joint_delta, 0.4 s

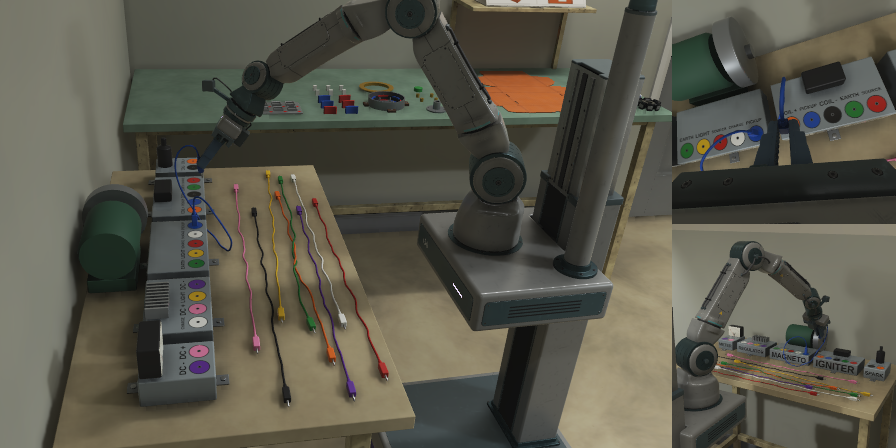R joints 21 28 -4 99 40 25 -44, 662 -209 969, 59 0 -81, -17 -98 -13, 11. Torso joints 460. Base. Camera 715 1209 1580, -22 -85 -48, -97 22 5

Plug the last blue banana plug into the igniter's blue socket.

R736597768523620326151489 B500500500
